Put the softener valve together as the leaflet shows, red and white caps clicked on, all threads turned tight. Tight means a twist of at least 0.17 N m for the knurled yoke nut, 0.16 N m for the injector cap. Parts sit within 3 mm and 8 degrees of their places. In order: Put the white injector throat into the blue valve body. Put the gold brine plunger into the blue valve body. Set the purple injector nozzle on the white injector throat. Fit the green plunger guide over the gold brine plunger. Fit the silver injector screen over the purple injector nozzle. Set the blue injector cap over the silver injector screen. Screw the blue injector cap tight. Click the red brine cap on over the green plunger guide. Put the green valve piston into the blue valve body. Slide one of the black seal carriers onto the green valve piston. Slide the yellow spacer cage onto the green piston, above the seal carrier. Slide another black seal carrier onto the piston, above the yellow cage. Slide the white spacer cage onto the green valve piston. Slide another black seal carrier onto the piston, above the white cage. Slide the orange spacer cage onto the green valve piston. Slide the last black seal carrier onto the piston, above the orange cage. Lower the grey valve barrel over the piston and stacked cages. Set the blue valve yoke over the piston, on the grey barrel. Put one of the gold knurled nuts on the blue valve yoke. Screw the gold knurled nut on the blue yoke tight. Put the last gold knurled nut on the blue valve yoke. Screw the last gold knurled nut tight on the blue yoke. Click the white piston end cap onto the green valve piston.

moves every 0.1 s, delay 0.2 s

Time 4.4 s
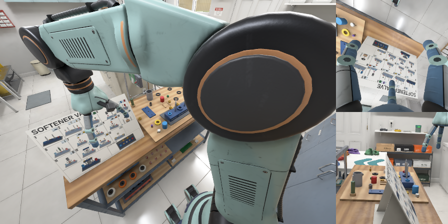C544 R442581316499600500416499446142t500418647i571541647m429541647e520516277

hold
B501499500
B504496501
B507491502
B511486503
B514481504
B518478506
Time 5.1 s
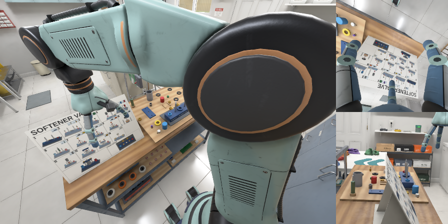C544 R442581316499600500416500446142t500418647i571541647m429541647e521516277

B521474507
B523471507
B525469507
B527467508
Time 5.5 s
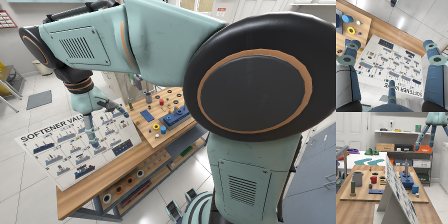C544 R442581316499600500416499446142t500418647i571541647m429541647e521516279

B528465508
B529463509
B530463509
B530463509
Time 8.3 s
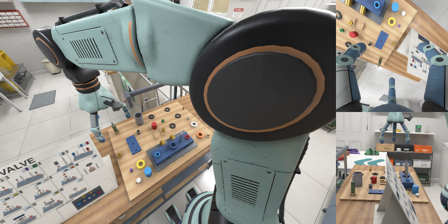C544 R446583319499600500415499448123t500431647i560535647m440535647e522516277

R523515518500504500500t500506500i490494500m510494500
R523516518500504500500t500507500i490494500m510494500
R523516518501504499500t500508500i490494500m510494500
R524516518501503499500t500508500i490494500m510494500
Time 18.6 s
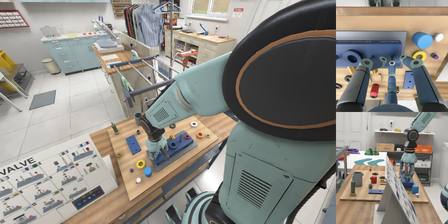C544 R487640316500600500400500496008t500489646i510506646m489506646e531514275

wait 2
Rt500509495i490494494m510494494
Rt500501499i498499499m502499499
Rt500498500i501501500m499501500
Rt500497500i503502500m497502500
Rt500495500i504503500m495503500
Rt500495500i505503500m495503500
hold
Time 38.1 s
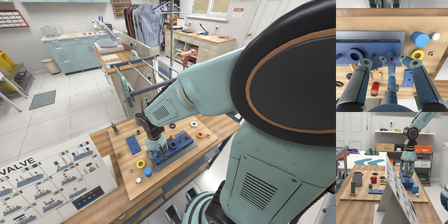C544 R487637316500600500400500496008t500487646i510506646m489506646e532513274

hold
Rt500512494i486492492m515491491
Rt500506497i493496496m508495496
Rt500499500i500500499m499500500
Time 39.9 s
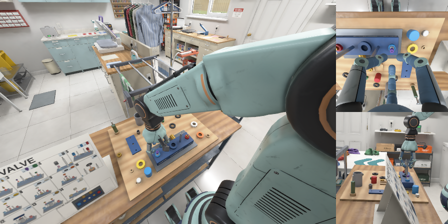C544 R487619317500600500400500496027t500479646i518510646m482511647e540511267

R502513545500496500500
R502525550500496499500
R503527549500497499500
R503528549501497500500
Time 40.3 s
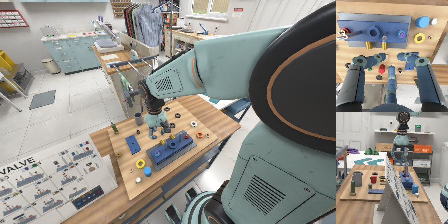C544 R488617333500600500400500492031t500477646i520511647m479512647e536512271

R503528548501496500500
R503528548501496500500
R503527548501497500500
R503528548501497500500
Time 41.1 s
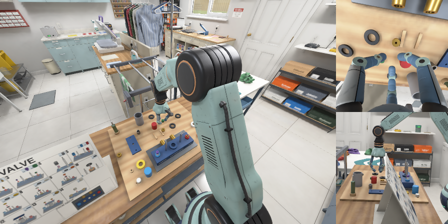C544 R491640374500600499402500481031t500477646i520511647m479512647e521529306

R501515518501499500500
R501508508
hold
hold
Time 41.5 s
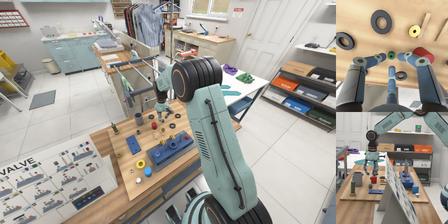C544 R492647385500600499402500479031t500477646i520511647m479512647e519538316

hold
R500508500
R500515500
R500516500
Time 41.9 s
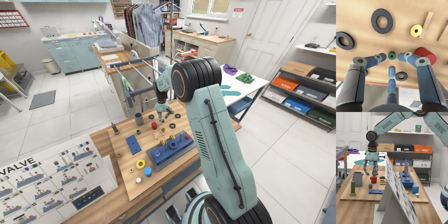C544 R492648385500600500402500479031t500477646i520511647m479512647e519538317

R500512499
R500507499
hold
hold
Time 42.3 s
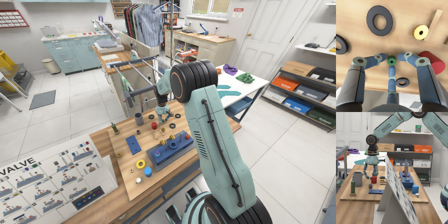C544 R492654385500600500402500479031t500477646i520511647m479512647e518541319

Rt500504500i496498500m505497500
hold
Rt500504500i496498500m505497500
Rt500504500i496498500m505497500
Rt500504500i496498500m505497500
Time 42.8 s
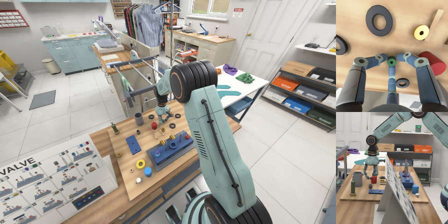C544 R492654385500600500402500479027t500479646i518511647m481511647e518541319

Rt500504500i496497500m505497500
Rt500503498i496497497m505497497
Rt500508495i488493493m512493492
Rt500514493i482490489m518490488
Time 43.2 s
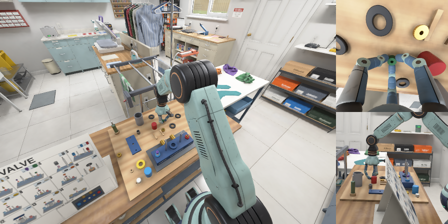C544 R492654385500600500402500479018t500483647i515509647m486508648e518541319

Rt500515493i482490489m519490488
Rt500514493m518490489
Ri482490489
hold
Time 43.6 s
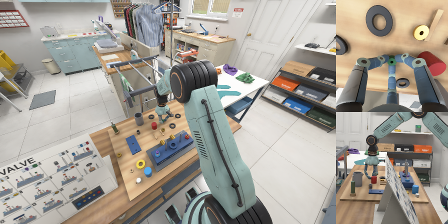C544 R492654385500600500402500479015t500484646i514508646m487507646e518541319

hold
R503491497
R508482491500501500500
R516476482500502500500
R522474476500503500500
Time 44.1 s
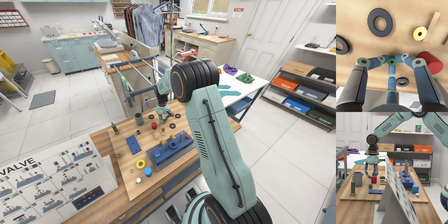C544 R493652384500600500402500479015t500484646i514508646m487507646e518540318

R526472471500504500500
R528470469500504500500
R528470469499503499500
R528470469499503499500
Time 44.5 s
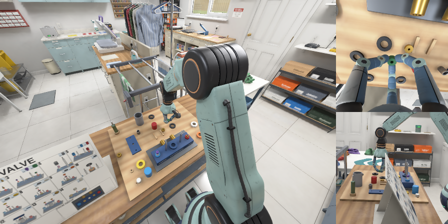C544 R502640373500600501401500484015t500484646i514508646m487507646e524529307

R528470469499504500500
R529469468499504500500
R528470468499504499500
R528472469499504499500
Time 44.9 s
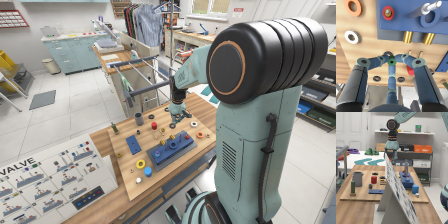C544 R515627360499600501401499489015t500484646i514508646m487507646e532518290

R528485470499503499500
R525502473499503499500
R516520483
R506532494
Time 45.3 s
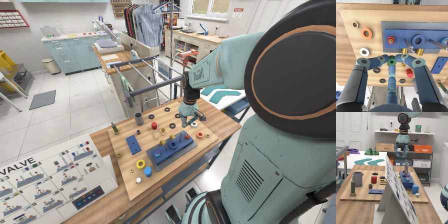C544 R527618346500600501400500494015t500484646i514508646m487507646e537512273

R500530500
R499521501500500500500
R500510500
hold
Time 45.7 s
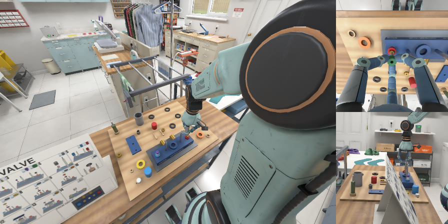C544 R529630343500600500400500496015t500484646i514508646m487507646e537513275

hold
R500500500
hold
R500502500
R500504501
R500505501
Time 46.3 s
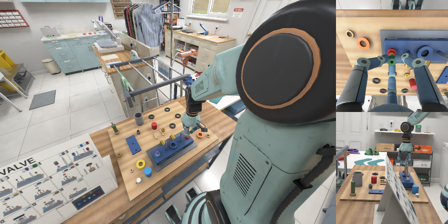C544 R529632343500600500400500496015t500484646i514508646m487507646e536513277

R500506500m517489489
R500506500
R500505500
R500505500
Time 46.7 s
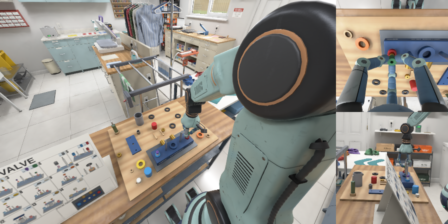C544 R529634343500600500400500496015t500484646i514508646m487507646e536514278

R500506500
R500506500
R500506500
R500505500
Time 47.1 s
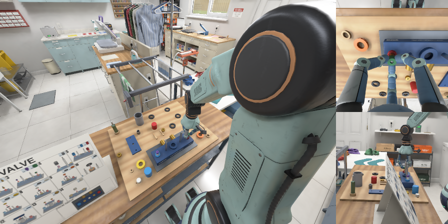C544 R529636343500600500400500496015t500484646i514508646m487507646e536514280

hold
R500500500
hold
hold
hold
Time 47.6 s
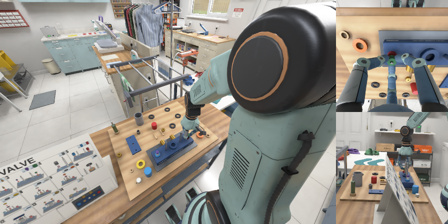C544 R529638343500600500400500496015t500484646i514508646m487507646e536514281

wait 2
Rt500511495i486492492m514491492
Rt500504498i494497497m505497497
Rt500499500i501500500m499500500
Rt500497500i502501500m498501500
Rt500496500i504502500m496502500
hold
Rm496502500
Rt500499500i502501500m497502500
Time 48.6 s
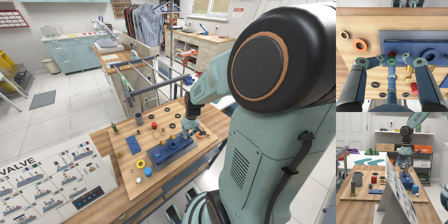C544 R529638343500600500400500496020t500481646i516509646m485508646e536514281

Rt500499500
Ri501501500
hold
Rt500499500
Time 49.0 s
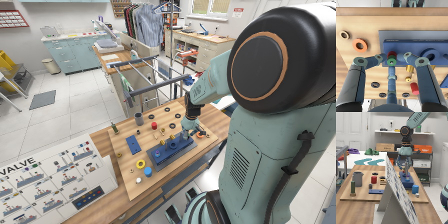C544 R529638343500600500400500496029t500478646i519511646m480511646e536514281

hold
R500499500
R500490500
R500479500
R500466500
R499458500i501501500m499501500
R493455501
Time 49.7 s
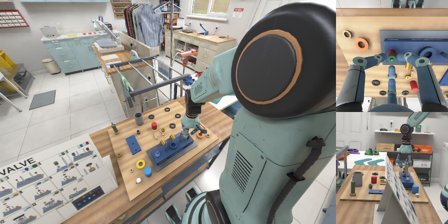C544 R529635343500600500400500496029t500477646i519511646m480511646e536513278

R484459503
R470480506
R458504509
R452517510
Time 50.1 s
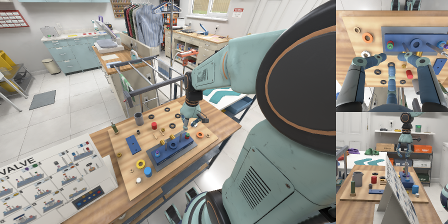C544 R526615344500600501400500496031t500477646i520512646m480512646e538511268

R451521510
R452522509
R453522509
R452523510
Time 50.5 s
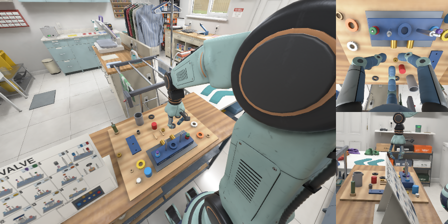C544 R507619348501600500400501496031t500477646i520512646m479512646e534514277

R452523510
R452522510
R453522509
R453523509
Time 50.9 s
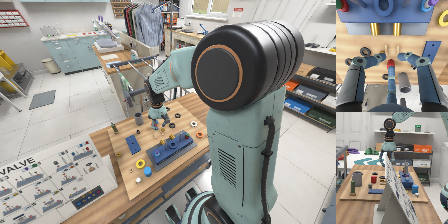C544 R489627351501600500400501496031t500477646i520512646m479512646e524519290

R453522510
R457520509
R462518507
R472516505
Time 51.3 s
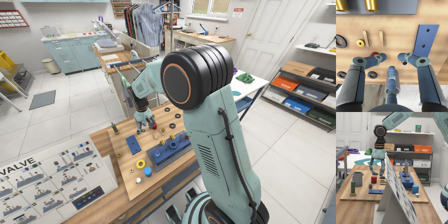C544 R468637355501600500400501496031t500477646i520512646m479512646e512528300

R482513504
R492507502
R498503501
hold
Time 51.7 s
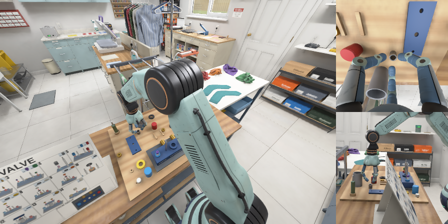C544 R453644358501600500400501496031t500477646i520512646m479512646e504536305

hold
R500507500
R500514500
R501515500
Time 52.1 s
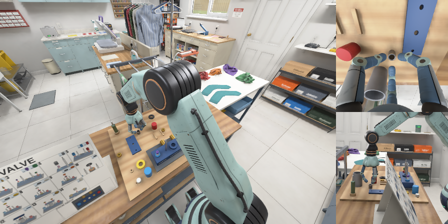C544 R452645359500600500400500496031t500477646i520512646m479512646e503537305

R501512500
R500507500
hold
hold
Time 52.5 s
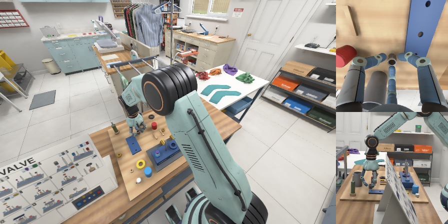C544 R452651359500600500400500496031t500477646i520512646m479512646e502539307

Rt500504500i497498500m504498500
hold
Ri497498500
Rt500504500i496498500m504498500
Ri496498500m504498500
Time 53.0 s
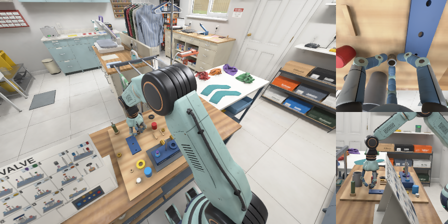C544 R452651359500600500400500496027t500479646i519511646m481511646e502539307

Rt500504500i496498500m504498500
Rt500499500i500499500m501499500
Rt500505498i493496496m507495496
Rt500511495i486492492m514492492
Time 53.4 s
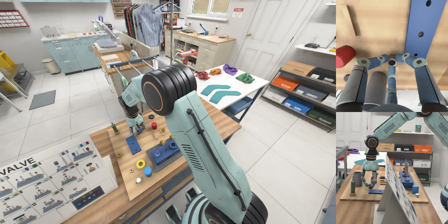C544 R452651359500600500400500496019t500483646i515509647m485509647e502539307

Rt500515492i482490489m519490488
Rt500514493m518491489
hold
hold
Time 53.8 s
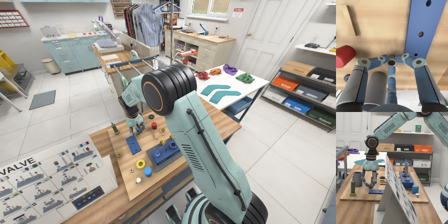C544 R452651359500600500400500496016t500484646i514508646m486508646e502539307

R504492496
R508484490
R515479482
R521478474
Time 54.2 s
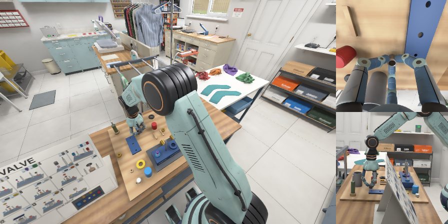C544 R453650358500600500400500496015t500485646i514509645m486508646e502538306

R525477469
R527475467
R528475466
R528475466
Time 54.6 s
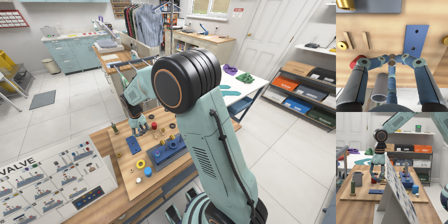C544 R461641348500600500400500496015t500485646i514509645m486508646e511527297

R528475466i484489491
R528475466
R528475466
R527479467
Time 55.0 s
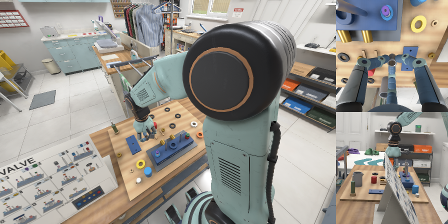C544 R473630333499600501400500496015t500485646i514508645m486508646e524517283

R524494472
R518510479
R510517488
R503516495
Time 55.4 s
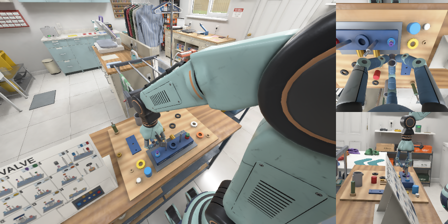C544 R485623319499600501400500496015t500485646i514508646m486508646e537512269

R500510499
hold
hold
hold
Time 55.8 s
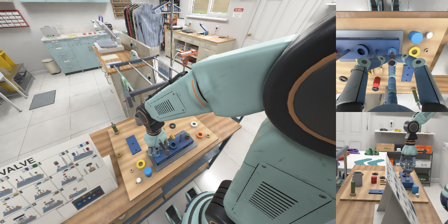C544 R488629316500600500400500496015t500485646i514508646m486508646e537512269

R500501501
R500503501
R500505500
R500505500
R500505500
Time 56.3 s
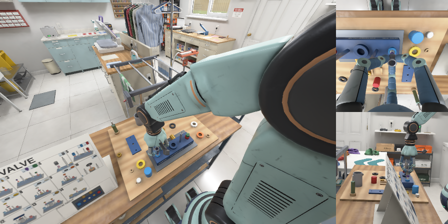C544 R487629316500600500400500496015t500485646i514508646m486508646e537512270

R500506500
R500506500
R500506500
R501506500
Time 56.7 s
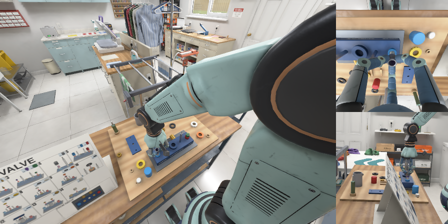C544 R487632316500600500400500496015t500485646i514508646m486508646e535512271

R501505500
R500505500
R499506500
R500506500
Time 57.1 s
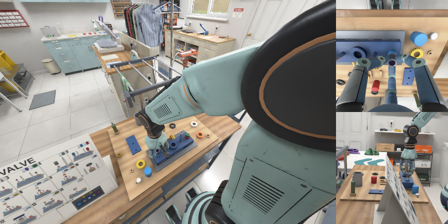C544 R488634316500600500400500496015t500485646i514508646m486508646e534513272

R500505500
R500504500
hold
R500500500
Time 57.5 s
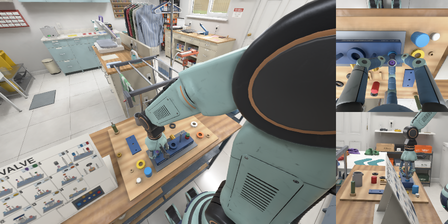C544 R488636316500600500400500496015t500485646i514508646m486508646e533513274

Ri484489490m517491491
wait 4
Rt500511495i487491492m514493493
Rt500504498i495496497m505497497
Rt500499500i501500500m499500500
Rt500497500i502501500m498501500
Rt500496500i504502500m497502500
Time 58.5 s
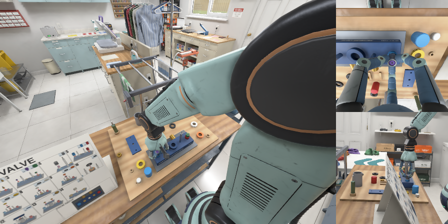C544 R487637316500600500400500496017t500484646i515508646m486508646e533513274

Rm497502500
Rt500498500
Rt500498500i502501500m498501500
Rm498501500
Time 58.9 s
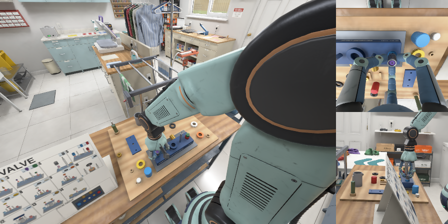C544 R488637316500600500400500496025t500480646i518510646m482510646e532513274

Rt500498501
Ri501501501
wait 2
R500491500
R499482498t500494500i505503500m495503501
R494482490t500492500i506503500m493504501
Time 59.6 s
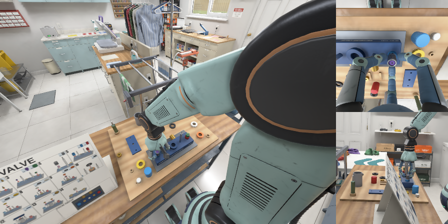C544 R488637316500600500400500496030t500477647i520512647m480511646e532513274

R489489480
R484503473m497502500
R481516469
R482520471
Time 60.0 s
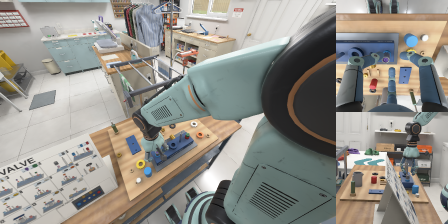C544 R484630310500600500400500496044t500470647i526515647m474515647e537512270

R485518475
R491516484
R496513491
R498508497
